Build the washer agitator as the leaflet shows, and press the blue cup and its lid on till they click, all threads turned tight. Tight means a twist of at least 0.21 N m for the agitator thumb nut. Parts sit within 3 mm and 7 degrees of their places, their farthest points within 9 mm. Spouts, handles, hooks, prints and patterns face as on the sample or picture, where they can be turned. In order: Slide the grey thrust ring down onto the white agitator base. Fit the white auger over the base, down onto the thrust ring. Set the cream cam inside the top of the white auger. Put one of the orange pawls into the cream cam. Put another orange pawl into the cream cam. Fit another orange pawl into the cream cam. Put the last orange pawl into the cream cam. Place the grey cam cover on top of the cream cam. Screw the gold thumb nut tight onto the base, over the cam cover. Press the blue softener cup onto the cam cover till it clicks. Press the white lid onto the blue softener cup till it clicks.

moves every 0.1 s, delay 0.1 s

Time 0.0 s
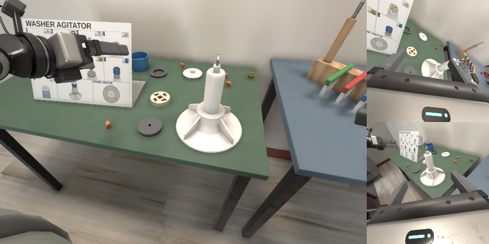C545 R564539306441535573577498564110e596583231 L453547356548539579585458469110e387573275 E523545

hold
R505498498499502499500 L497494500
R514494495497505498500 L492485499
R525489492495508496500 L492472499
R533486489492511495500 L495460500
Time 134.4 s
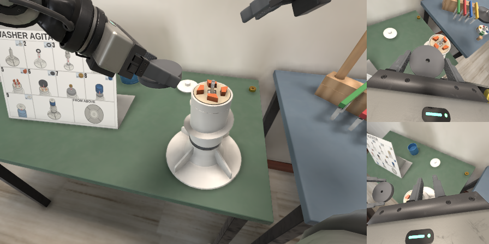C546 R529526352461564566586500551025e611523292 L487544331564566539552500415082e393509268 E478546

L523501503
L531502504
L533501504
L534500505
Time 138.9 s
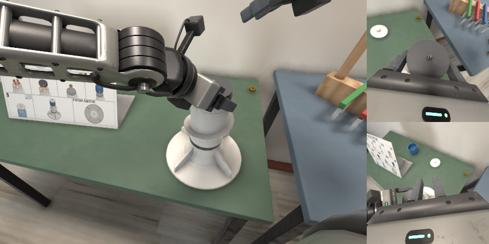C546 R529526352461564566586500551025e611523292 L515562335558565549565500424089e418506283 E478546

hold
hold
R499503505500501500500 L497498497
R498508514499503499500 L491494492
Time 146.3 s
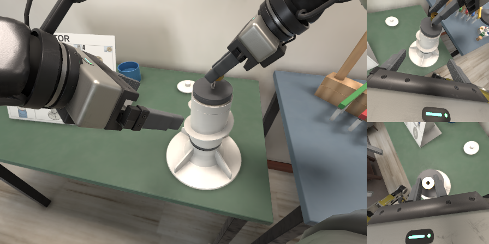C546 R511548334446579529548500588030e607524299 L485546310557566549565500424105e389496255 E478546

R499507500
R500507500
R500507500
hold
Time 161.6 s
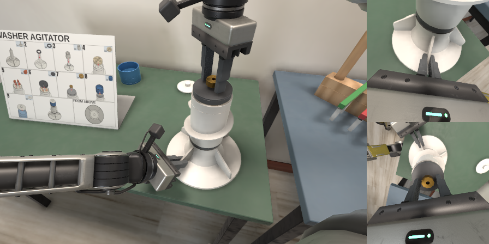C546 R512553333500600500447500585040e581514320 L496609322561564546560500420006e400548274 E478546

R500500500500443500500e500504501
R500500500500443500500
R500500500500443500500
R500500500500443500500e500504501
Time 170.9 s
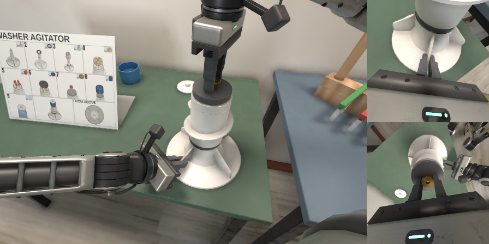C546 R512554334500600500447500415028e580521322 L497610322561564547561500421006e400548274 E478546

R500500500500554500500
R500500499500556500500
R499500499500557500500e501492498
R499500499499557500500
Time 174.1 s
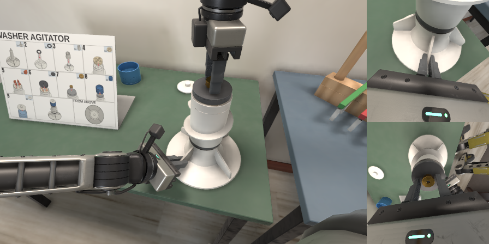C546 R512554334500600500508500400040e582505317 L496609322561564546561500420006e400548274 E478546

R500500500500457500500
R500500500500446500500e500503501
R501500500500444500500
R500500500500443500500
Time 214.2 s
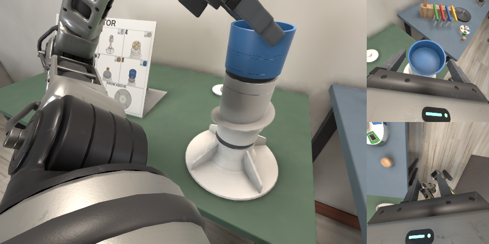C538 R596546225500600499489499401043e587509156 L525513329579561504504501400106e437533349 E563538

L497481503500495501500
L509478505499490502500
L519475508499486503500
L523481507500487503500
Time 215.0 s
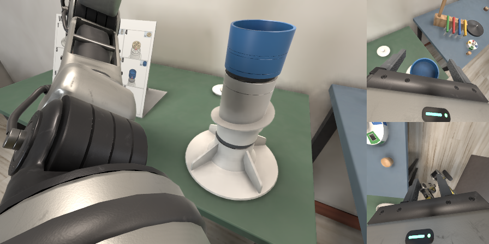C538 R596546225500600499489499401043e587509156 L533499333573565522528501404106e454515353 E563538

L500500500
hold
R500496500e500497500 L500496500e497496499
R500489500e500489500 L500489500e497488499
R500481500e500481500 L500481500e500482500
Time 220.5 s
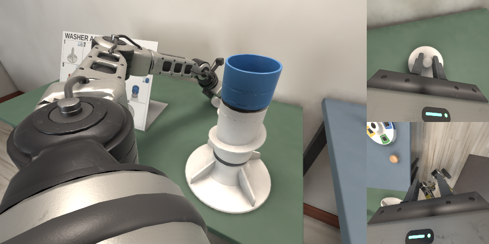C538 R596546225500600499489499401043e587509156 L541598418557574536554500416023e457534356 E563538

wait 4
L499501501
hold
hold
hold
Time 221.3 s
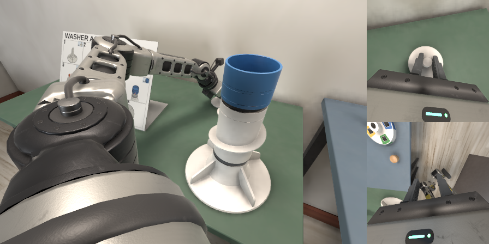C538 R596546225500600499489499401043e587509156 L541598418557574536554500416023e457534356 E563538

L499492500
L499480500
L500466497
L499458493
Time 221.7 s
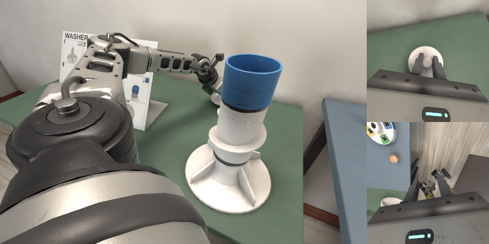C538 R596546225500600499489499401043e587509156 L541593418556574536554500416023e455534356 E563538

L498451488
L497447483
L496446479
L495446476
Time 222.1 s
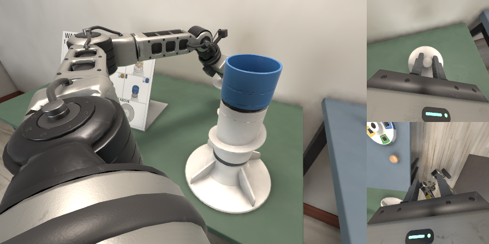C538 R596546225500600499489499401043e587509156 L539571412557574536554500416023e448531354 E563538

L495447474
L495449472
L495451469
L494452467
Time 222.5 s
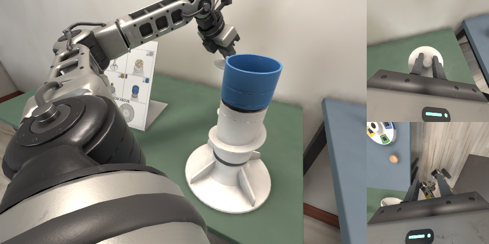C538 R596546225500600499489499401043e587509156 L536548400557574537554500416023e444530352 E563538

L493454465
L492456462
L491459459
L490462456
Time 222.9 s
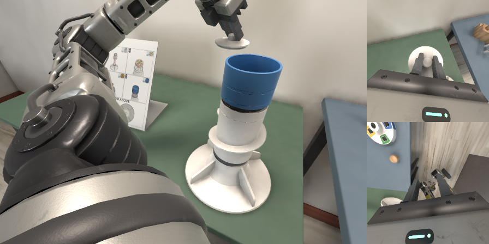C538 R596546225500600499489499401043e587509156 L532528385557574537554500416023e444529352 E563538

L488468453
L487474450
L484484447
L482494446
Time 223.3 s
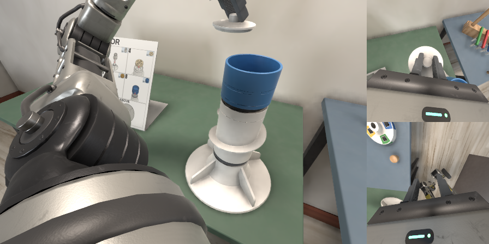C538 R596546225500600499489499401043e587509156 L526514364557574537555500416023e446526352 E563538

L483503451
L485508458
L488509469
L492508479
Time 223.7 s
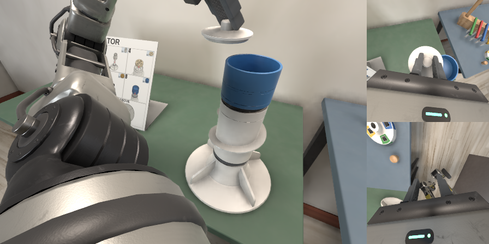C538 R596546225500600499489499401043e587509156 L518516344557573537555500416023e444526352 E563538

L497505488
hold
hold
hold
L500500500
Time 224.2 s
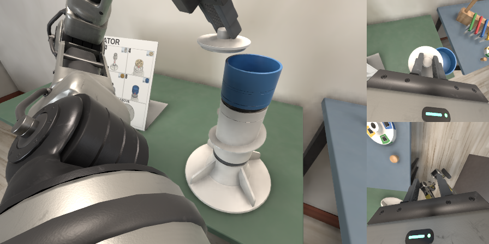C538 R596546225500600499489499401043e587509156 L517517340557574536554500416023e444526352 E563538

L501500499
L507500495
L515501489
L520502485
L522502484
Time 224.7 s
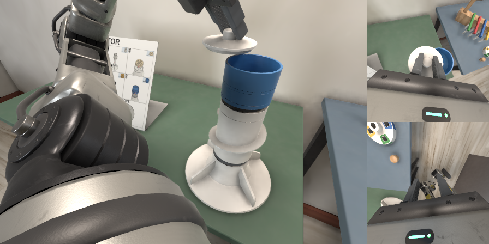C538 R596546225500600499489499401043e587509156 L520517338557574536554500416023e447524353 E563538

L519505486
L514508489
L507508494
L502507498
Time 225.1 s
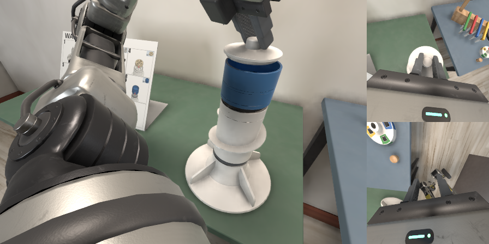C538 R596546225500600499489499401043e587509156 L528520332557574536554500416023e456520355 E563538

L500507500
L500507500
L500506500
L500506500
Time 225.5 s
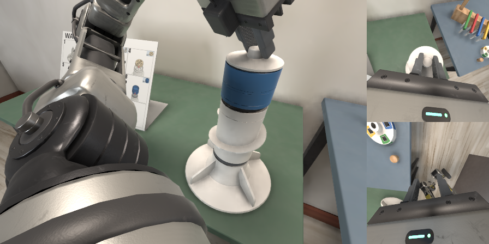C538 R596546225500600499489499401043e587509156 L529523331557574536554500416023e455521355 E563538

hold
hold
L500503500
L499500500
hold
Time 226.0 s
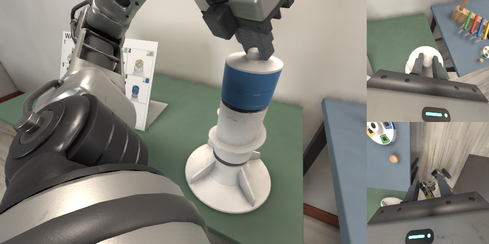C538 R596546225500600499489499401043e587509156 L529523331557573537554500416023e454521355 E563538

hold
R500500500500500500517 L499499500500500501514
hold
hold
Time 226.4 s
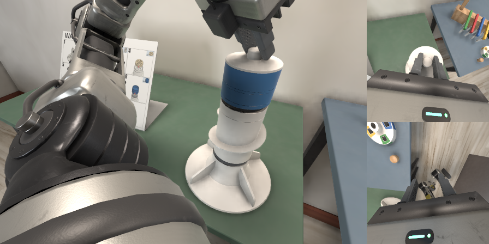C538 R596546225500600499489499401060e587509156 L528523331557574537554500416037e455521355 E563538

hold
R500500500500500500516 L499499499
L495494496
R500500500500500500517 L490487493
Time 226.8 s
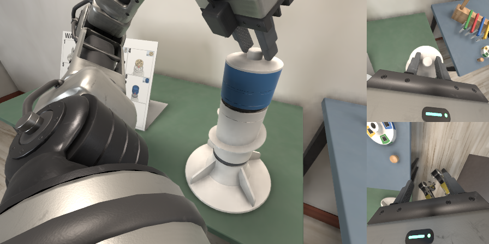C538 R596546225499600499489499401076e587509156 L528522331556574536554500416037e455521355 E563538

L487482492
R500500500500500500517 L486482491500500500505
L490485492500501500500
L496488493500503500509
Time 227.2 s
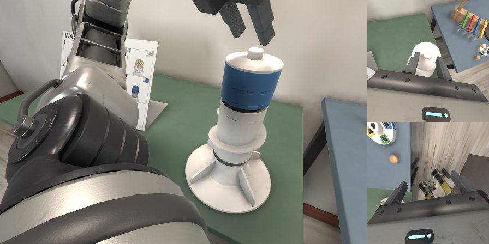C538 R596546225499600499489499401110e587509156 L522515327557574536554500416042e457517355 E563538

L510493494501508499500
L524497494501513498511
L536500493501520497500e504502500
L544500492501525496513
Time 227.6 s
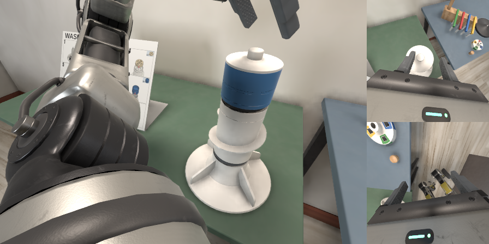C538 R596546225500600499489499401110e587509156 L529512324563573528540500408062e460516355 E563538

L549500491501527495500
R500500500 L551501489501529495517
L546501489501527495500
L539502490500523495518
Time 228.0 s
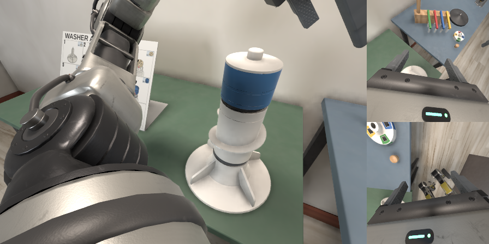C538 R596546225500600499489499401110e587509156 L550513320573568500500500400092e464518356 E563538

L529503492499517496500
L520503495499512497500
L510502497500506498500
hold
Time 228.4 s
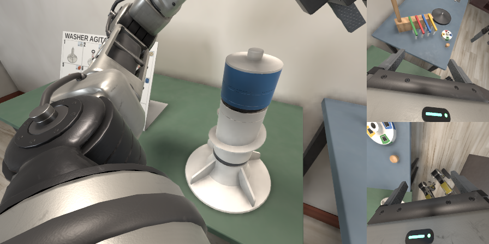C538 R596546225500600499489499401110e587509156 L561514316574564482476500403110e471521357 E563538

hold
hold
hold
hold
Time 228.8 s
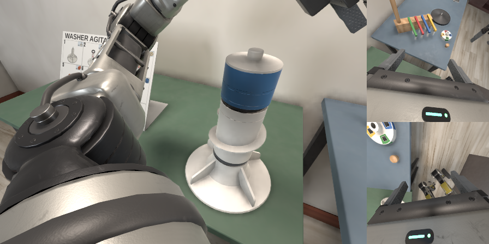C538 R596546225500600499489499401110e587509156 L562514316575564482476500403110e471521357 E563538

hold
hold
hold
hold
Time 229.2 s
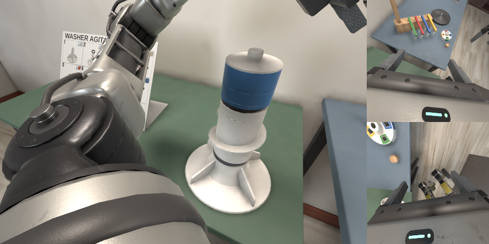C538 R596546225499600499489499401110e587509156 L561514316575564482476500403110e471521357 E563538

done
